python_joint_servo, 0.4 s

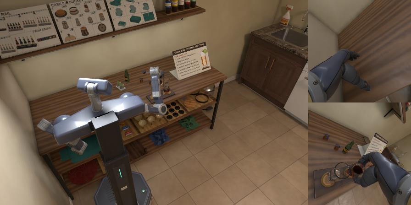R joints 83 62 -33 95 34 -98 8, 377 -619 211, 6 -15 -99, 74 -66 15, 35, tips 15 21 124, 23 71 125, 6 70 125, -10 42 56, -22 41 51. L joints -5 20 45 128 13 -115 -35, 379 311 63, 0 -4 -100, -100 4 -1, 96, tips 15 12 123, 21 -106 124, 4 -106 125, -13 -107 122, -28 -104 102. Torso joints 553. Base. Camera -966 129 1328, 66 -34 -67, -48 -88 -3
right.servo_j([1.450, 1.086, -0.568, 1.657, 0.590, -1.709, 0.144])
right.gripper.move(0.035)
right.move_thumb(0.015, 0.021, 0.124)
right.move_index(0.023, 0.071, 0.125)
right.move_middle(0.006, 0.070, 0.125)
right.move_ring(-0.010, 0.042, 0.056)
right.move_little(-0.022, 0.041, 0.051)
left.servo_j([-0.091, 0.357, 0.790, 2.227, 0.233, -2.004, -0.602])
left.gripper.move(0.096)
left.move_thumb(0.015, 0.012, 0.123)
left.move_index(0.021, -0.106, 0.124)
left.move_middle(0.004, -0.106, 0.125)
left.move_ring(-0.013, -0.107, 0.122)
left.move_little(-0.028, -0.104, 0.102)
torso.move(0.553)
base.move(0.000, 0.000, 0.000)

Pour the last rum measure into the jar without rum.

right.servo_j([1.437, 1.081, -0.708, 1.761, 0.404, -1.704, 0.133])
right.gripper.move(0.020)
right.move_thumb(0.017, 0.045, 0.118)
right.move_index(0.023, 0.059, 0.122)
right.move_middle(0.006, 0.058, 0.121)
right.move_ring(-0.011, 0.043, 0.056)
right.move_little(-0.021, 0.041, 0.051)
